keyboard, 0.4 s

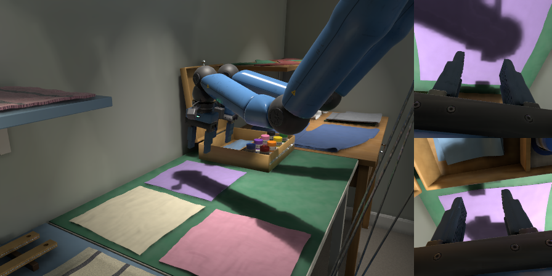R 47 316 1125, -11 99 7, 84 13 -52, 51. L -28 315 1002, -10 99 7, -85 -12 52, 51. Base. Camera 426, 0 27 96, 100 1 0

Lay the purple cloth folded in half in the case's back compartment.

R> a32 f17 s43 k2 l4 L> a32 f17 s43 k2 l4
